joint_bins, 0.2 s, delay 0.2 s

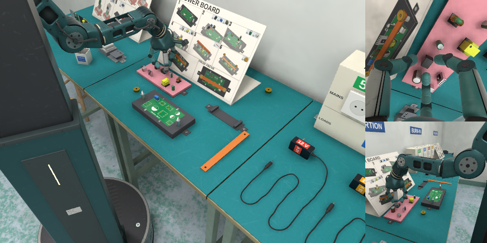R joints 74 19 73 7 -53 169, 224 -457 44, 0 0 -100, -42 91 0, 36, tips 0 -26 153, 22 13 153, -23 13 152. Torso joints 828. Base. Camera -781 -198 754, 67 -22 -71, -33 -94 -2

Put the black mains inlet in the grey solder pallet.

128 129 123 128 131 127 61 128 128 128 128 128 128 128 128 128 128 128 128 128
